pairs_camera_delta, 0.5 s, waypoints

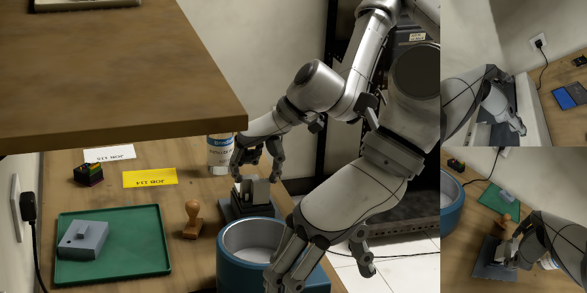R 70 62 1301, -2 86 50, -100 -4 3, 34, tips 13 14 134, 17 83 135, 7 47 76, -11 44 68. L 109 147 698, 0 89 47, 87 -23 44, 104, tips 9 10 133, 25 -112 135, 6 -113 135, -11 -113 131. Base. Camera 773, 0 -88 -47

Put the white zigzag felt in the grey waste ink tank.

R: position x=+1 y=+25 z=+12 rotation rx=+0.1 ry=+0.3 rz=-0.4 grip=-4 thumb thumb_x=-2 thumb_y=+3 thumb_z=-1 index index_x=+0 index_y=-2 index_z=-1 middle middle_x=+0 middle_y=+0 middle_z=+1 ring ring_x=+0 ring_y=+0 ring_z=+0 | L: position x=+0 y=+0 z=+0 rotation rx=+0.1 ry=+0.0 rz=+0.0 | base forward=+0 left=+0 turn_left=+0.0
